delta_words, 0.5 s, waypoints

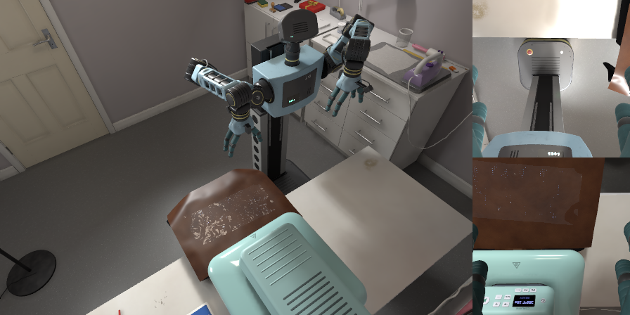R -35 810 792, 0 100 0, 85 0 53, 112, tips 19 -66 131, 19 66 131, -19 66 131, -19 -66 131. L 353 748 912, 0 100 0, -85 0 -53, 112, tips 19 66 131, 19 -66 131, -19 -66 131, -19 66 131. Camera 1991, -6 74 67, 100 7 0

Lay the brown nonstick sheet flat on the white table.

R right 0 L left 14 down 31 near 25 tipnear 3 tipleft 4 close 22t500486500i500514500m500514500r500486500
